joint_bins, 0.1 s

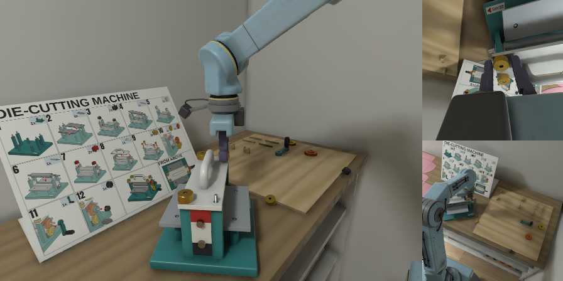R joints -20 23 -16 98 -12 71 128, 542 70 145, 0 0 -100, -56 83 0, 30. Torso joints 453. Base. Camera 226 464 336, 64 -70 -32, -75 -66 -3

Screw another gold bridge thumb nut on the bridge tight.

134 129 137 126 124 128 91 105 128 128 128 128
